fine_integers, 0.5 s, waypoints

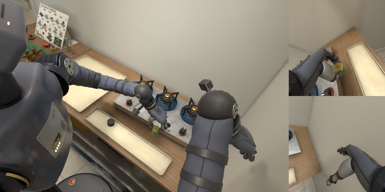R 608 -58 432, 0 0 -100, 100 0 0, 96, tips 15 -12 123, 21 106 124, 4 106 125, -13 107 122, -28 104 102. L 479 207 140, -1 0 -100, -88 48 1, 25, tips 15 -26 124, 24 -66 126, 6 -67 125, -10 -42 56, -22 -41 51. Base. Camera 323 -285 871, 10 70 -71, 99 -6 9
60781,-5826,43213,-22216,-22208,22,9600,1496,-1204,12306,2111,10564,12424,396,10632,12533,-1254,10668,12163,-2815,10436,10223,47855,20716,14022,16042,-26940,-38,2545,1493,-2624,12424,2410,-6635,12560,623,-6703,12518,-971,-4188,5629,-2180,-4123,5116,0,0,0

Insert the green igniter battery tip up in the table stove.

60745,-5863,43210,-22214,-22207,21,9600,1492,-1200,12307,2113,10562,12425,393,10631,12533,-1256,10666,12164,-2816,10434,10224,56051,27750,13802,22109,-22265,-63,1073,1662,-4379,11944,2273,-5743,12320,614,-5884,12222,-1023,-4236,5582,-2088,-3989,5231,-3,8,2
